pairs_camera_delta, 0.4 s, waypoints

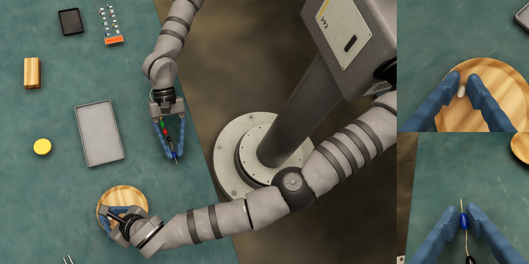R -71 62 1254, 15 96 25, -96 20 -19, 11. L -248 229 1164, -57 -3 82, 57 -73 37, 10. Camera 1203, 10 -39 -92

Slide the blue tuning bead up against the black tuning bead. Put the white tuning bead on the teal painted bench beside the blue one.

R: position x=+0 y=-2 z=-1 rotation rx=-0.2 ry=-0.2 rz=-0.3 grip=-4 | L: position x=+0 y=+0 z=+1 rotation rx=+0.0 ry=+0.1 rz=-0.1 grip=-1
